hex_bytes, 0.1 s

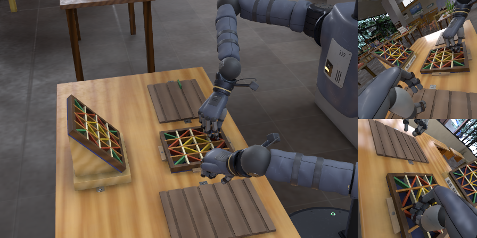R 91 897 1349, -1 100 -1, -59 -1 -81, 0, tips 15 41 124, 24 51 125, 6 51 125, -10 41 65, -21 39 58. L 79 836 1057, -6 94 33, 72 27 -64, 24, tips 15 -27 124, 24 -66 125, 6 -66 126, -10 -40 66, -21 -39 60. Base. Camera 929, -2 53 85, 100 3 0

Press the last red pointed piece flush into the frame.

7FE804805800800800FFF800800800800800800800800800800800800800800800800800800800800800C0A800800800800800800800800800800800800800800800800800800
